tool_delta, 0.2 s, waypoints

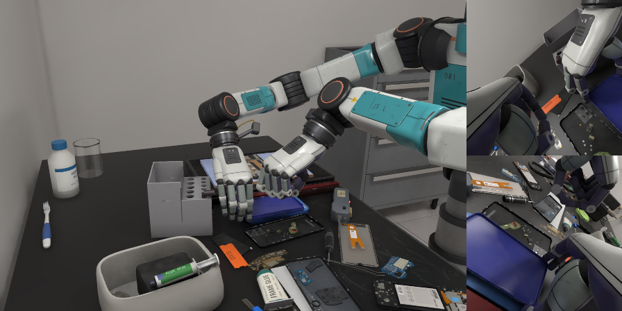R 14 418 796, 0 100 1, 30 1 -95, 68, tips 16 5 123, 21 91 122, 4 85 123, -12 81 120, -28 82 106. L 90 355 700, -3 100 0, 94 3 33, 0, tips 18 -41 103, 20 -52 102, 7 -33 72, -8 -29 66, -17 -31 59. Camera 1198, 0 35 94, 100 0 0

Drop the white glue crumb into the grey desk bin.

R502499500500500500486t501512499i499485501m500500500r500500500l500500500 L478460493502500500500t500497498i500503498m500500501r500500498l501500501
